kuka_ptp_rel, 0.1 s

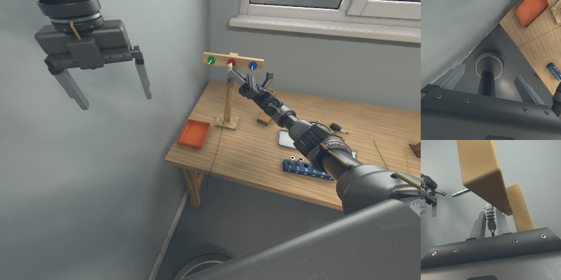R joints 51 31 -40 45 1 73 -109, 722 -299 325, 33 72 61, 92 -40 -3, 23. L joints 155 3 -132 101 -40 57 -170, 452 72 459, 0 0 -100, 0 -100 0, 110. Torso joints 760. Camera 125 -23 653, 63 -19 -75, -29 -96 0

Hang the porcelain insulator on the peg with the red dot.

R: PTP_REL {A1 -0.51, A2 0.40, A3 0.27, A4 -0.02, A5 0.09, A6 0.60, A7 0.13}
L: PTP_REL {A1 -0.04, A2 -0.04, A3 -0.02, A4 -0.07, A5 0.00, A6 0.02, A7 -0.03}
